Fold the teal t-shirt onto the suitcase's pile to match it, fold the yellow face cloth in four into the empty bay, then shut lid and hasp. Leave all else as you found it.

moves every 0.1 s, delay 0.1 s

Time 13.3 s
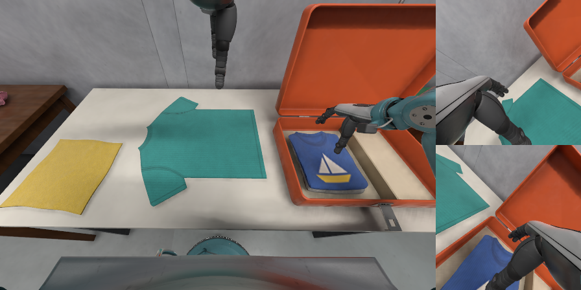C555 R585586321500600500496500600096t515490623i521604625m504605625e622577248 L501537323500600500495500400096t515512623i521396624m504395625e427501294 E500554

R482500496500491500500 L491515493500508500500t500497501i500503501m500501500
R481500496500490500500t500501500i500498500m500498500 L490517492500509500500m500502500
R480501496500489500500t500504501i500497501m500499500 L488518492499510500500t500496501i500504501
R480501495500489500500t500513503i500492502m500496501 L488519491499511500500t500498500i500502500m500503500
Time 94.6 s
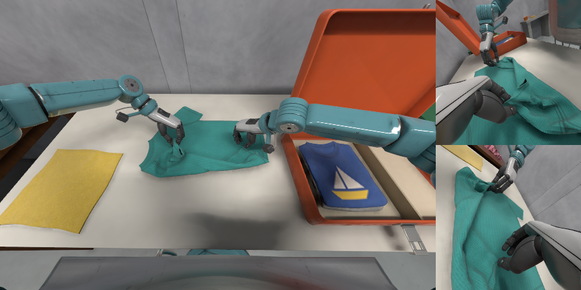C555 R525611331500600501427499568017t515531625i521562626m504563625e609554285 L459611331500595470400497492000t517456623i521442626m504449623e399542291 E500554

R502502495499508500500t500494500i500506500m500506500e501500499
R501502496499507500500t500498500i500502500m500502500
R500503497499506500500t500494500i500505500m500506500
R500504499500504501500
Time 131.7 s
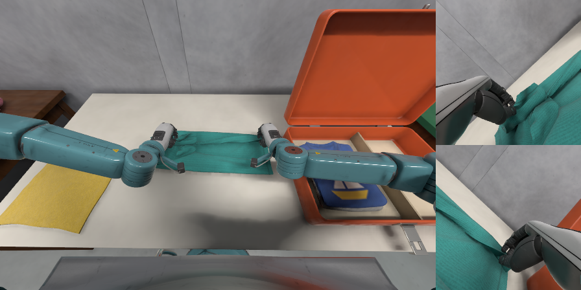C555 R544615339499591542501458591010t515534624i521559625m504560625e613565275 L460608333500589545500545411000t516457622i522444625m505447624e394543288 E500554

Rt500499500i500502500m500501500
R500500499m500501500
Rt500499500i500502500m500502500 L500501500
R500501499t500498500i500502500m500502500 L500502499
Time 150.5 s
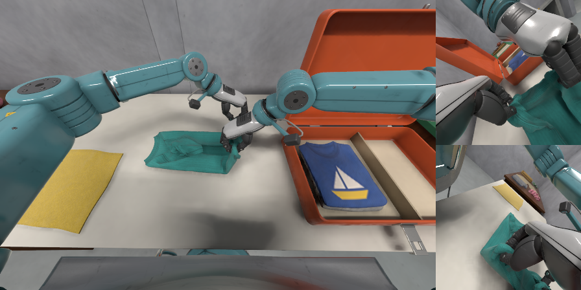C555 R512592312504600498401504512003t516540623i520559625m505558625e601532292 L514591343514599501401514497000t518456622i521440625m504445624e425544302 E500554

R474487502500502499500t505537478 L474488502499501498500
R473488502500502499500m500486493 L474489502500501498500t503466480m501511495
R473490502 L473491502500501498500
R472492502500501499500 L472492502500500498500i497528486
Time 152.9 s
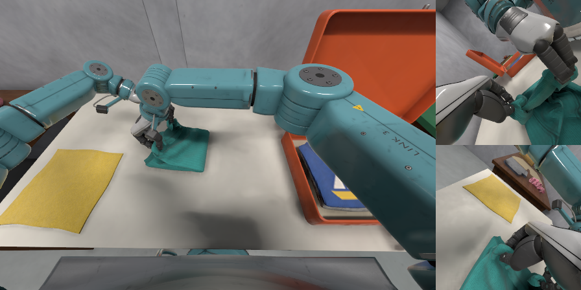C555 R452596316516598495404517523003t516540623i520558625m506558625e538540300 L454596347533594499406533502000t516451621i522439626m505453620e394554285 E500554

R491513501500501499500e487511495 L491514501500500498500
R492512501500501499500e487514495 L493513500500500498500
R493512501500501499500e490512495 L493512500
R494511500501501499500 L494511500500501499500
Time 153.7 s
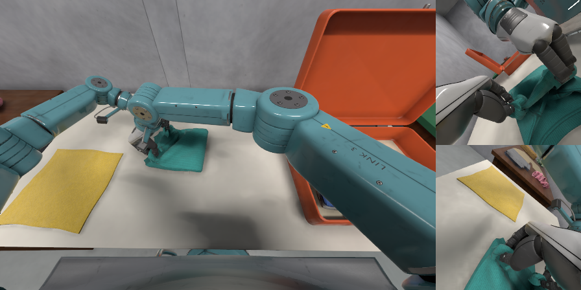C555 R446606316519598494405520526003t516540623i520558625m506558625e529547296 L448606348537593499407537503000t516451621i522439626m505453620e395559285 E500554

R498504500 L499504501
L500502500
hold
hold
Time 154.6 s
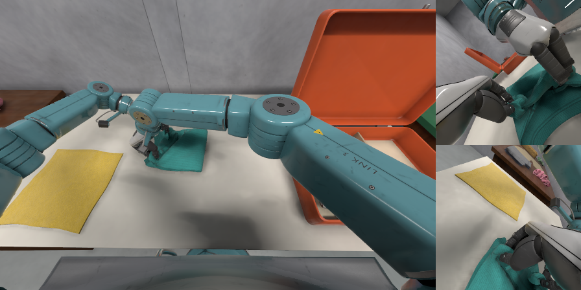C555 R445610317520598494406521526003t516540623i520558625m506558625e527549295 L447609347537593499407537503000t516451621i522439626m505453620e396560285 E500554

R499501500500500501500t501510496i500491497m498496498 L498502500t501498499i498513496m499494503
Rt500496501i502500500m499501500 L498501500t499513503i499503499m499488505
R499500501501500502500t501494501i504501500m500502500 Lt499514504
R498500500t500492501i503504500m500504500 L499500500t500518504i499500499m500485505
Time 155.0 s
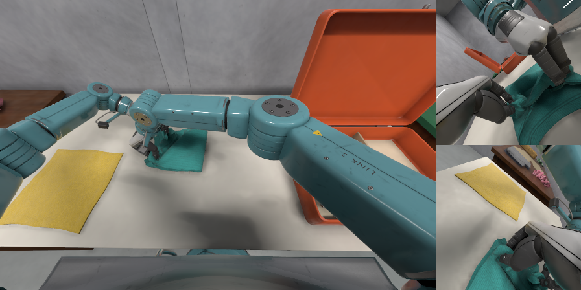C555 R444610317519598494405520526006t515538624i519559625m504559625e527550295 L446610347537593499407537503000t515454621i522439627m504451621e396560285 E500554

R498501500500500502500t500494500 L499501500i499501499
Rt500493500i501505500m500504500 L498501500t501509500i499496499m500488502
R499500500500500501500t500498500i500502500m500502500 Lt500500499i499499499m500494501
R499500500501500501500t500497500i499504500m500504500 L498500500t500502499i499494499m500492500
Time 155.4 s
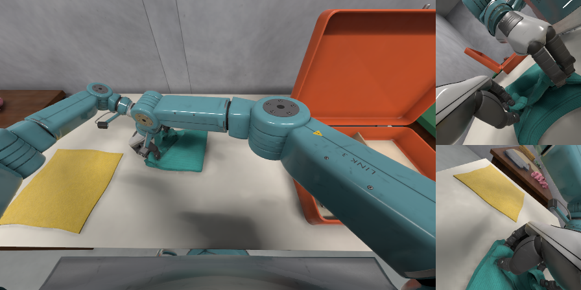C555 R444610317516599495405517526018t515530624i522563625m504563625e528550295 L445611347537593499407537504019t515471625i521439625m504436626e396561284 E500554

R498500500501500502500 L498500500t500500499
R498500500t500497500i499504500m500504500 L497500500t500504500i500492500m500493499
R498500500500500502500 L497500500t500504500i500493500
R497500500501500503500t500498500i500502500m500502500 L496500500m500498499
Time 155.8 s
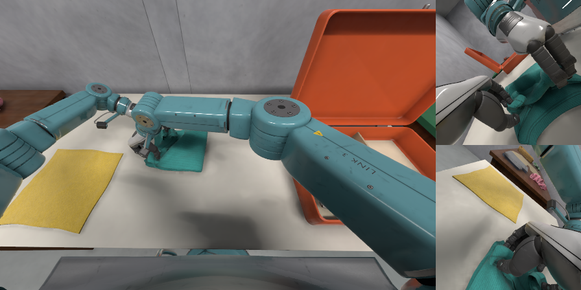C555 R443610317514599495405515526025t515527624i521567625m504567625e528550295 L445610347537593499407537503027t515472624i520432624m504428626e395560284 E500554

R496500501501500504500 L495500500i501500501m500504500
R494500500501500504500 L494500500i501502501m500505500
R492499500501500504500m500501500 L492500499t500498500i501499501m500499500
R491499500501500505500 L490500499t501489498i500504499m500501499
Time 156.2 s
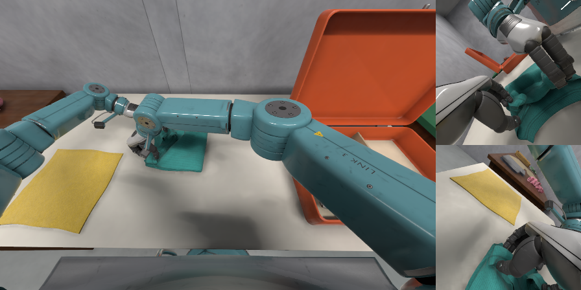C555 R441610317509600497404510526029t515525624i521569625m504569625e529551295 L443610347537593499407537503032t515475624i521429625m504429625e395560284 E500554

R491500500501500505500 L489500499t500501500i500501500m500502500
R491500500501500505500 L490500500
R490499500502500505500t501499500i500501500 L490500500
R491499500502500504500 L490499500
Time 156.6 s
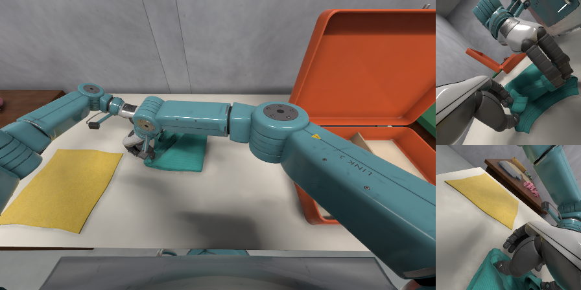C555 R437610317502600498404503526029t515525624i521569625m504570625e528553295 L438611347537593499407537503028t515473624i521430625m504430625e394560284 E500554

R493500500501500504500 L491499499
R495500500501500505500 L493500500
R497499500501501505500t500498500i500501500m500502500 L494500500t500502500i500499500m500498500
R499497500501503503500 L497497501500500502500
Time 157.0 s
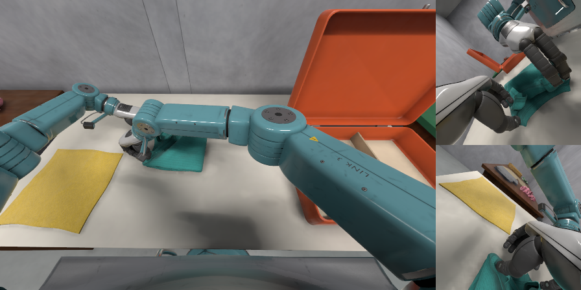C555 R433610317496600500404496526031t515524624i521570625m504570625e528554294 L434610347537593499407537503030t515476624i521430625m504431625e394560284 E500554

R500495500501506501500t500497500i500502500m500502500 L498494501500500505500t500503500i500498500m500497500
R501491499500507500500t500498500i500502500 L499490500500500506500i500498500
R503488499500508500500t500498500i500503500m500502500 L499486500501500506500t500502500i500497500m500498500
R504484499500508500500t500498500 L499483501501500506500t500502500m500498500e493485499
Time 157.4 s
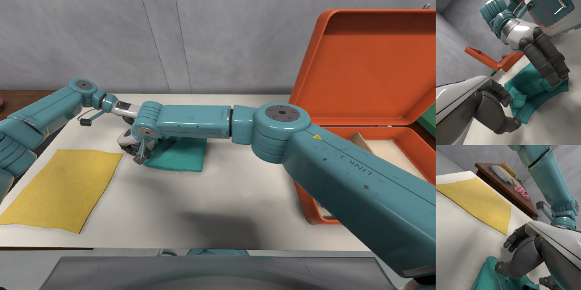C555 R433607317493600502406493534036t515521624i521572625m504572625e530552296 L433607347531595499405531503036t515479624i521428625m504428625e392557283 E500554

R504481498500508500500t500498500i500502500m500503500 L499481501500500506500t500503500i500498500m500497500
R505479498500508500500t500498500i500502500 L499479500500500506500m500498500
R506481498500507500500 L500479500500500505500i500499500
R504488500500504500500 L501486500500500503500
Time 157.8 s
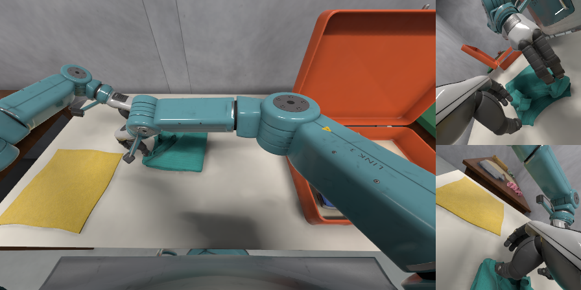C555 R435599316493600503411493545041t515519624i521575625m504575625e533548298 L432599347522597500403522504041t515481624i521426626m504425625e390551283 E500554

R501496500
L500500500
hold
hold
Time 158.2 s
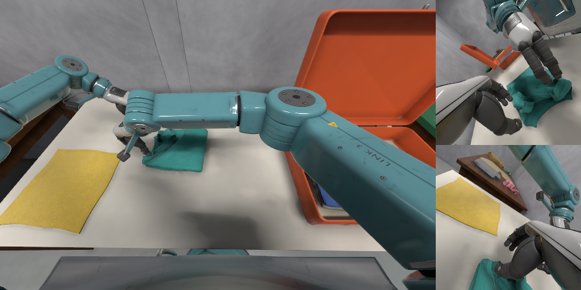C555 R436597316493600503412493547041t515519624i521575625m504575625e533547298 L432597347520598500402520504042t515482624i521425626m504425625e390550283 E500554

hold
R504499499500503500500t500499500 L502500499500501501500t500501500i500499500m500499500
R508498498500507500500m500501500 L504500498t500502500i500497500m500497500
R511498498499509500500 L506500498500501501500
R512499497499510499500t500499500i500501500 L506500497500501502500t500502500
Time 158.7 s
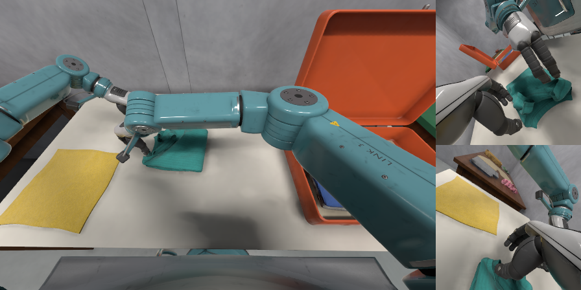C555 R437597316493600503414493551042t515518624i521575625m504575625e535547299 L433597347520598500402520505043t515482624i521424626m504424625e390550283 E500554

R513499497499511499500 L506500496500501502500t500503500i500498500m500498500
R515498496500512499500t500499500i500501500m500501500 L507500496500501502500i500498500
R517497496500513500500i500501500 L508501496500501502500t501504500i500496500m500497500
R517497495499514500500t500498500i500501500m500501500 L509501496500502503500t501502500i500498500m500498500
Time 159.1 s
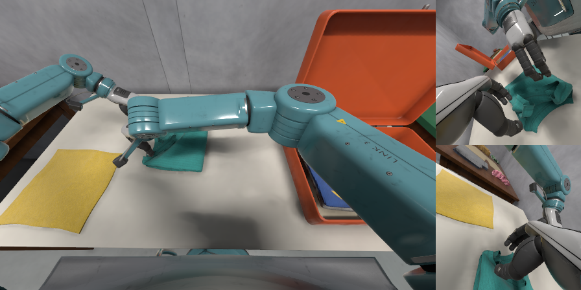C555 R443596315495600503424494565043t515518624i521576625m504576625e538547300 L436597346517599499402517506049t514485624i521421626m504421625e389550282 E500554

R518497496499516499500i500501500 L508501496500502503500t500505500i500496500m500496500
R519497495499516499500i500502500m500501500 L509500496501502503500t500502500i500498500m500498500
R520497495499516499500e506497502 L509500496501502503500t500505500i500495500m500495500
R521497494499517499500t501498500m500502500e505496502 L509501497500502503500t500502500i500498500m500498500
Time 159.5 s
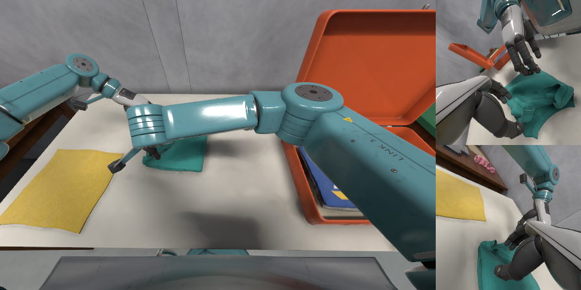C555 R451595313495600503440495580046t515516624i521577625m504577625e541547301 L439597344513599499401513509057t515489624i521417626m504417625e389549283 E500554

R521497494499518499500i500501500e504497502 L510502497500502502500t500506500i500494500m500494500
R521498495499518499500t500498500i500501500 L509502496500502503500t500502500i500498500m500498500
R521497495499518499500t500499500i500501500 L509502497500502503500t500506500i500494500m500494500
R521496494499517499500t500499500i500502500m500501500 L509502497500502503500t500502500i500498500m500498500e503496503
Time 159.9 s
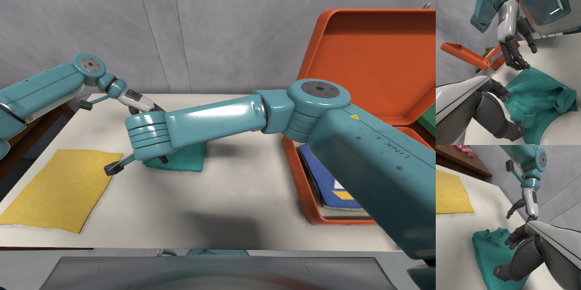C555 R460593310497600503463496593049t515514624i521579625m504579625e543546301 L443598342508600499401508512066t515494624i522412626m504413625e390549283 E500554

R521497494499517499500i500501500 L509505497500502503500t500506500i500494500m500494500e503497503
R521497495499517499500t500498500i500502500m500502500 L510508498501502503500t500502500i500498500m500498500e504500503
R520498495499517499500i500501500e501495501 L509511498501502502500t500506500i500495500m500494500e505503503
R519498495499517499500i500501500e501487502 L508511498500502502500t500503500i500498500m500498500
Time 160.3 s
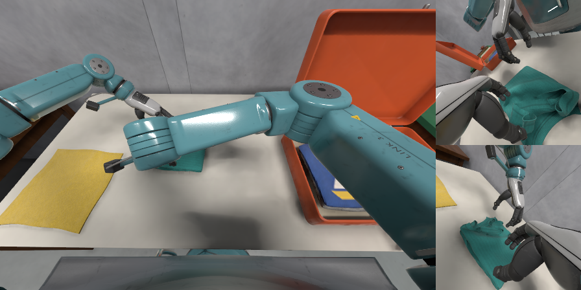C555 R470592308498600502490498600053t515513624i521581625m504581625e544546302 L448601341503600500401503515076t515498624i522407626m504408625e392549285 E500554

R518497495499516499500i500501500e500485502 L506512499500502503500t500506500i500495500m500495500
R518497496499515499500t500499500m500501500e501487502 L504512499501502503500
R517497496499514499500e502491501 L502510500
R516498496499513499500t500499500i500501500e501492500 L500509500
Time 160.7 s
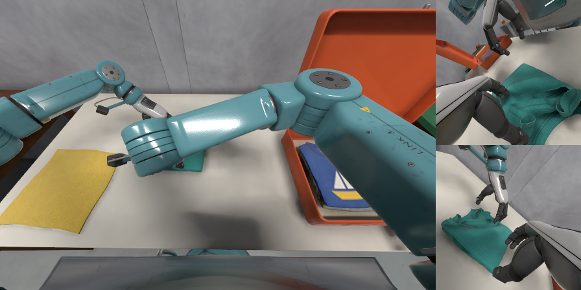C555 R478590305499600501514499599054t515512624i521582625m504582625e545540302 L450605340500600501402500518087t515505624i522402626m504402626e393550286 E500554

R514498496499511500500e501488500 L500509500
R513498497499510500500t500499500i500501500m500501500e502486501 L500510499
R511498497499509499500e500491500 L500508500
R509499498500508499500 L500506500
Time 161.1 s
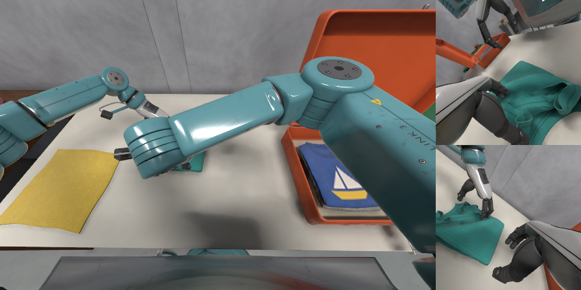C555 R483590304498600500528500596056t515511624i521582625m504582625e546537303 L450609341500600501402500518088t515505624i522402626m504402626e394551286 E500554

L500503500
hold
R500500500
hold
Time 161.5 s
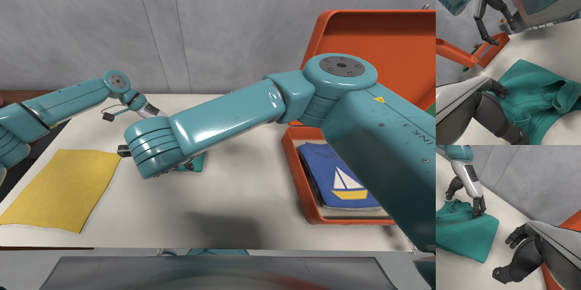C555 R486590304499600500535500594057t515511624i521583625m504583625e546536303 L450611341500600501402500518088t515505624i522402626m504402626e394552286 E500554

L499500500
L495500500
L490500499
L485500499
L482500500
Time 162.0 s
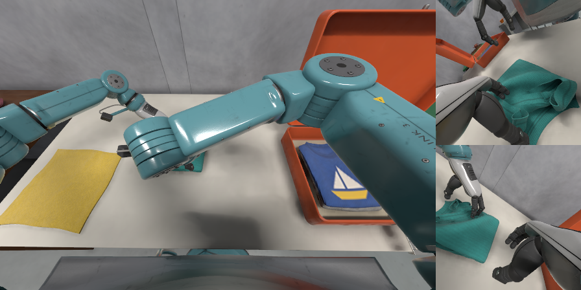C555 R486590304499600500535500594057t515511624i521583625m504583625e546536303 L448611340500600501402500518088t515505624i522402626m504402626e393552286 E500554

L481500500
L480500500
L479500500
L479500500
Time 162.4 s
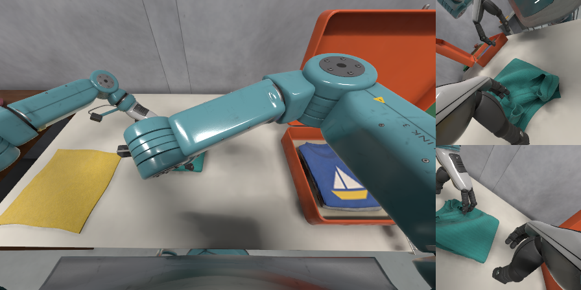C555 R486590304499600500535500594057t515511624i521583625m504583625e546536303 L440611340500600501402500518088t515505624i522402626m504402626e391552283 E500554

L479500500
L480500500
L481500500
L482500501
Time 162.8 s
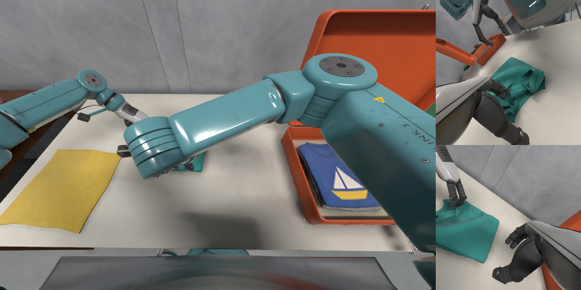C555 R486590304499600500535500594057t515511624i521583625m504583625e546536303 L431611340500600501402500518088t515505624i522402626m504402626e388552281 E500554

L483500501e497496498
L485500501
L487500501
L490500501t500498500i499501500m500501500
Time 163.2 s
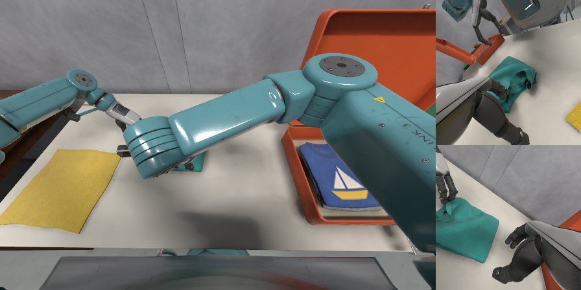C555 R486590304499600500535500594057t515511624i521583625m504583625e546536303 L423610341500600501402500518088t515505624i522402626m504402626e387551280 E500554

L492498502t500495501i499502500
L493496503t500497500i500501500m500502500
L494490502t500495501i500502500
L495485502t501484501i500509501m500505500
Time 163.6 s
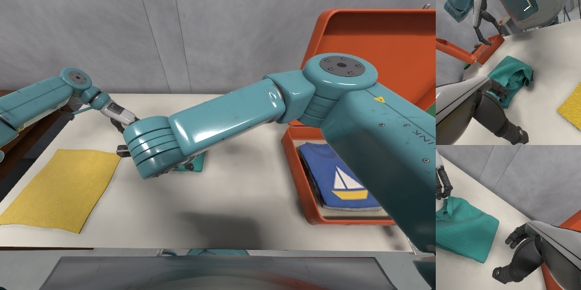C555 R486589304499600501535500594057t515511624i521583625m504583625e546536303 L420610341500600501402500518083t515502625i521404626m504403626e387551281 E500554

L496482502t500498500i500503500
L497482502t500500499i500502499m500504500
L498484501t500503499i500498499m500501499
L499487501t500490500i500506501m500504500
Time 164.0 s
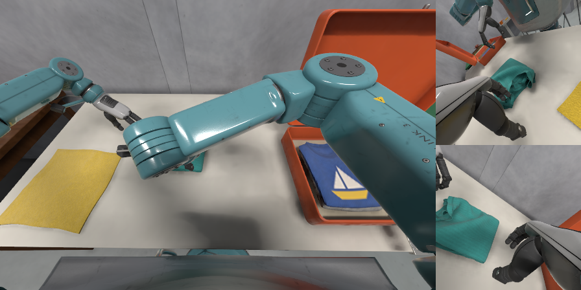C555 R486589304499600501535500594057t515511624i521583625m504583625e546536303 L418603342500600501402500518072t515495625i521408626m504408626e387548281 E500554

L500493501t500501500i500501500m500501500
L500498500
hold
L500500500
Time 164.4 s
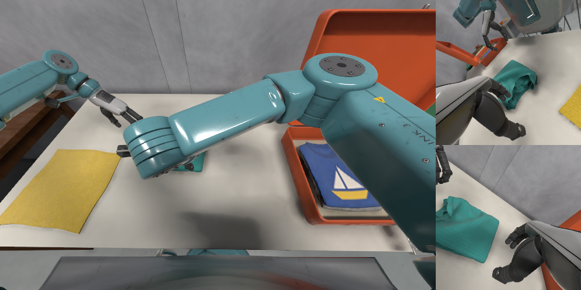C555 R486589304499600500535500594057t515511624i521583625m504583625e546536303 L418599342500600501402500518069t515494625i521410626m504410625e387547281 E500554

R501500500 L501500500t500502500i500499500m500499500
R505499501500499500500 L505499499
R509499503500497500500 L509498498t500502500i500498500m500498500
R513499504500496500500 L512497497500499500500i500499500
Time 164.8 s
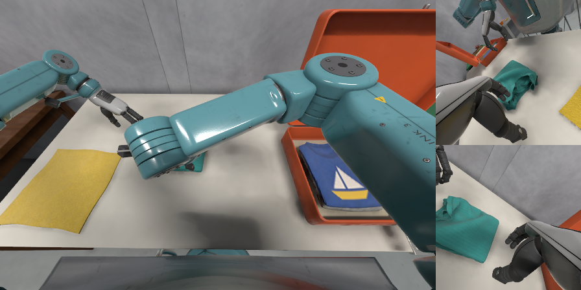C555 R487589304499600500534500594057t515511624i521583625m504583625e547536303 L418599342500600501402500518074t515498625i521409625m504409625e387547281 E500554

R516499505499496500500e521489503 L515497497t500502500i500498500m500498500
R518499505499495500500e522481502 L517497496e498496499
R519498506500494500500e525479501 L518497496500499500500t500502500i500497500m500497500
R521498506500494500500e527485500 L520497495i500498500m500498500
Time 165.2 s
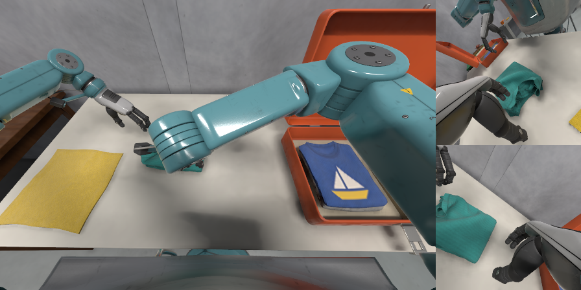C555 R493589306499600500528500596057t515511624i521583625m504583625e555532304 L424598341500600501401499517078t515500625i521407626m504407625e386546280 E500554

R523498507500493500500e531492499 L522498495500499500500t500503500i500497500m500497500
R525499507500493500500e534496498 L523499495499498499500
R526498508500493500500e535495496 L524499494t500503500i500497500m500497500
R526498508500492500500 L524500493500499500500
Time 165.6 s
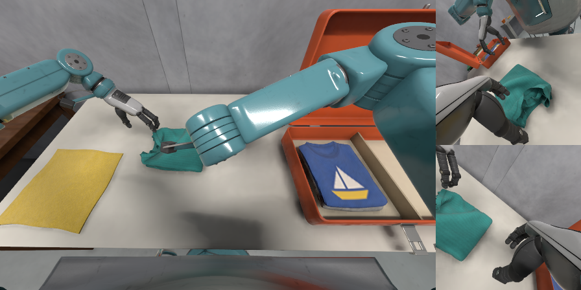C555 R504588309499600500517500599057t515511624i521583625m504583625e571527303 L435597339500600500401500514084t515503625i521403626m504404625e386546280 E500554

R527498508500492500500 L525499493500499500500t500502500i500498500m500498500
R528498508500492500500 L527500493500498500500
R528498509500492499500 L528501493500498501500t500501500i500499500m500498500
R528498509500492499500 L530503492500498501500
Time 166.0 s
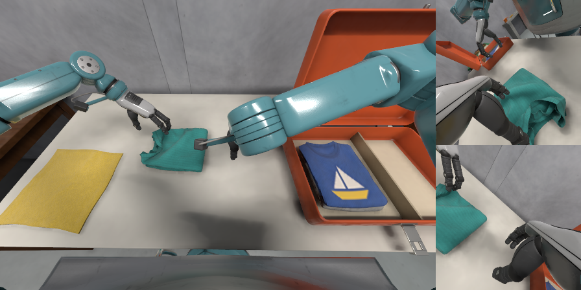C555 R514587312499600500507500600057t515511624i521583625m504583625e584526300 L444597336499600500401499513089t515505625i521401626m504402625e387546281 E500554

R528497509500492500500 L532504491501498501500t501501500i500499500
R528497508500492500500e538498479 L531507491501499501500
R528498508500492500500e536498477 L529508492500499502500t500501500i500499500m500499500
R527498508500492500500 L524509493500498502500t500501500
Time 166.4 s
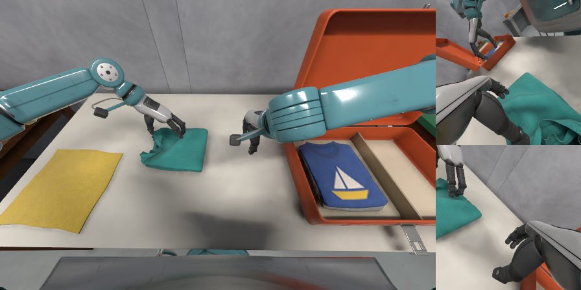C555 R526586316499600500495500600057t515511624i521583625m504583625e600526292 L457599332497600501401497510091t515506625i521400625m504400625e389547283 E500554

R526498508499493500500 L519509495
R525498508500493500500 L511510497500499500500
R523498508500493500500 L504512498e502501502
R522499507500494500500 L501515499
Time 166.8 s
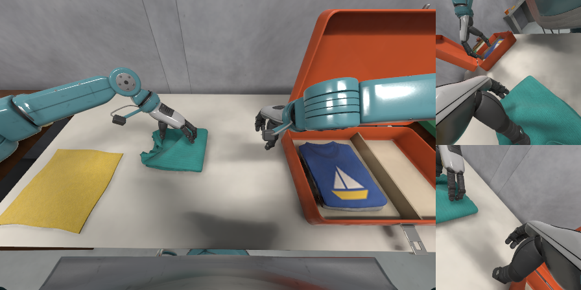C555 R537585319499600500483500599057t515511624i521583625m504583625e614527282 L465603330495600501400495508093t515507625i521399625m504400625e393549286 E500554

R521499506500494500500 L500517500
R519499506500495500500 L500518500500500501500
R516498505500495500500 L500518500
R514499504500496500500 L500516501
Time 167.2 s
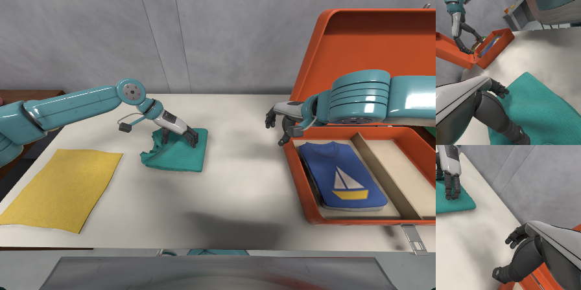C555 R546585322499600500475500597057t515511624i521583625m504583625e622528273 L466609330495600500400495508093t515507625i521399625m504400625e393550286 E500554

R512499504500497500500 L500514500
L500508500
R502499501
R500500500
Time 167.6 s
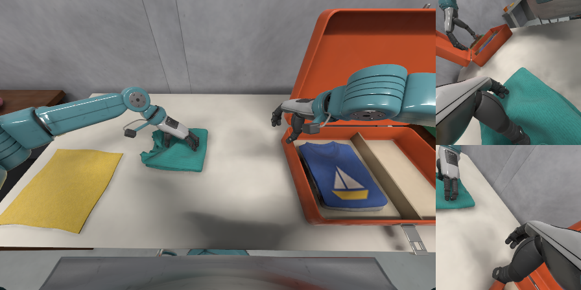C555 R551584323499600500470500595057t515511624i521583625m504583625e625529269 L466615330494600501400494508093t515507625i521399625m504400625e394553286 E500554

hold
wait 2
L500502500
L500503500
L500504500
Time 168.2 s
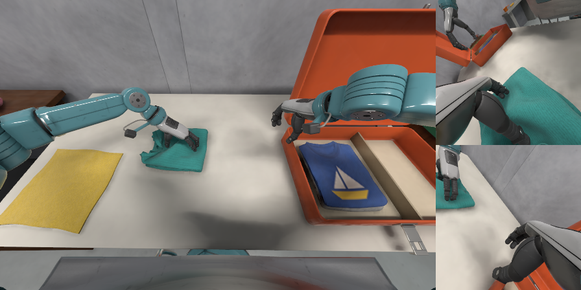C555 R551584323499600500470500595057t515511624i521583625m504583625e625529269 L466615330494600501400494508093t515507625i521399625m504400625e394553286 E500554

L500503500m501499500
L500502500
hold
hold
L502501500500497500500m500499500
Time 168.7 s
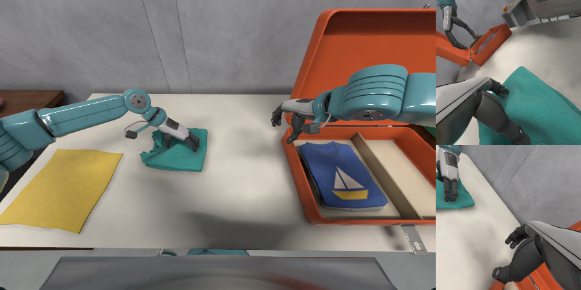C555 R551584323499600500470500595057t515511624i521583625m504583625e625529269 L466616330495600501400495508093t515507625i521399625m504399625e395554286 E500554

L504501500500494500500
L505501500500491500500
L507501500500489500500i499500500
L508500500500487500500
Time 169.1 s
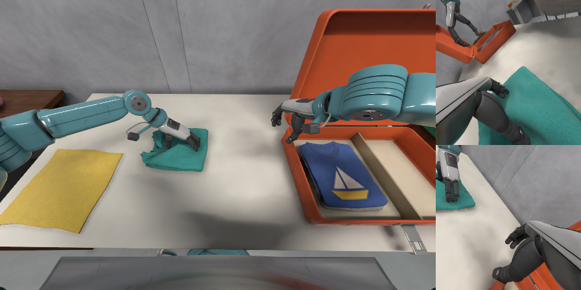C555 R551584323499600500470500595057t515511624i521583625m504583625e625529269 L467616330495600500400495500093t515507624i521399626m505399625e394554286 E500554

L509500500500486500500
L509501500500486500500m499498500
L509501500500486500500e500495501
L509501500500486501500
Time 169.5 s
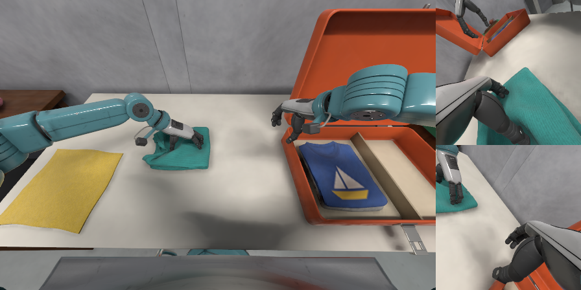C555 R551584323499600500470500595057t515511624i521583625m504583625e625529269 L471616330495600499402495480093t515507624i520399626m504399625e393553285 E500554

L509500500500486501500i501499500
L508501500500486500500
L507501499500488500500
L506501499500490500500
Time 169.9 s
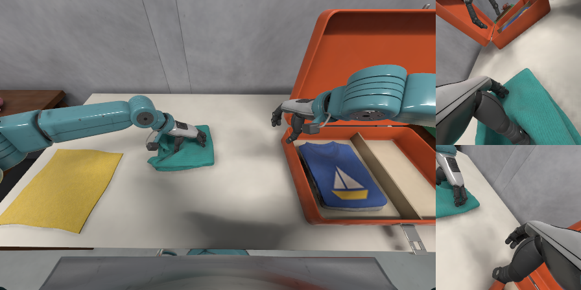C555 R551585323499600500470500595057t515511624i521583625m504583625e625529269 L474616330495600498408495461094t515507624i521399626m504399625e394552286 E500554

L506501500500492500500
hold
Lm500499500
Li500500499
